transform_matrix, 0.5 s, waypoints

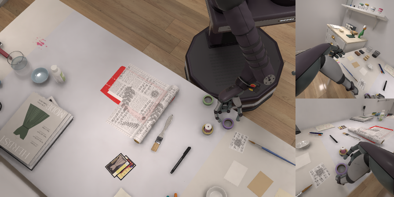R 599 -239 790, 62 -5 -78, -9 -100 0, 38, tips 15 5 140, 15 80 141, 7 35 79, -9 32 69, -22 32 62. L 603 17 1021, 34 -74 -58, -91 -42 -1, 114, tips 15 24 137, 21 -109 141, 4 -109 141, -13 -110 136, -28 -111 118. Camera 1136 -549 2209, -44 -1 -90, 12 99 -7
right matrix: 0.776 -0.088 0.624 0.599 -0.070 -0.996 -0.054 -0.239 0.626 -0.002 -0.780 0.790; gripper: 0.038; thumb: 0.015 0.005 0.140; index: 0.015 0.080 0.141; middle: 0.007 0.035 0.079; ring: -0.009 0.032 0.069; little: -0.022 0.032 0.062
left matrix: 0.239 -0.908 0.344 0.603 -0.533 -0.419 -0.735 0.017 0.812 -0.007 -0.584 1.021; gripper: 0.114; thumb: 0.015 0.024 0.137; index: 0.021 -0.109 0.141; middle: 0.004 -0.109 0.141; ring: -0.013 -0.110 0.136; little: -0.028 -0.111 0.118

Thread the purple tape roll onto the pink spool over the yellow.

right matrix: 0.776 -0.088 0.625 0.603 -0.070 -0.996 -0.054 -0.240 0.627 -0.002 -0.779 0.767; gripper: 0.028; thumb: 0.015 0.009 0.140; index: 0.015 0.071 0.141; middle: 0.007 0.035 0.080; ring: -0.009 0.032 0.070; little: -0.022 0.032 0.063
left matrix: 0.238 -0.908 0.344 0.603 -0.533 -0.418 -0.736 0.017 0.812 -0.009 -0.583 1.021
